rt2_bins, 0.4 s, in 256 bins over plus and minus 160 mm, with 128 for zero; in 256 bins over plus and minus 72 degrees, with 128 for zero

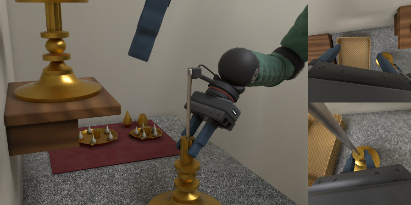R 665 -102 914, 61 26 -74, 39 -92 0, 28. L 803 142 1154, 35 5 -93, -19 -97 -13, 110. Base. Camera 876 545 1205, -20 -94 -27, -98 21 0

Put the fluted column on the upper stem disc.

0 128 128 127 128 128 128 165 128 128 128 128 128 128 0 128 128 128
